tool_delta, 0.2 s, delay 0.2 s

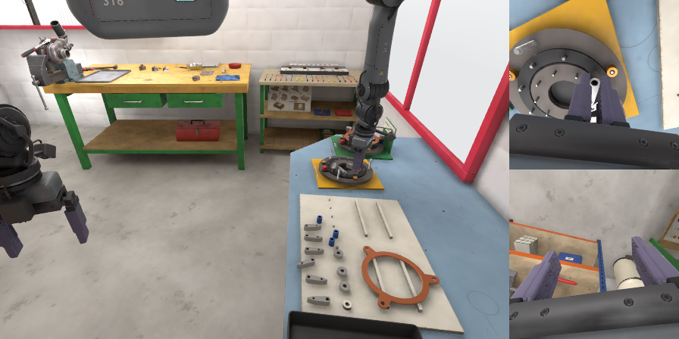R -362 354 352, 0 100 0, 95 0 30, 94. L 383 530 907, 0 100 0, -58 0 -81, 13. Base. Camera 613, -1 52 86, 100 1 0

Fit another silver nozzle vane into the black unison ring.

R500500500 L500502503500500500487 B500500500
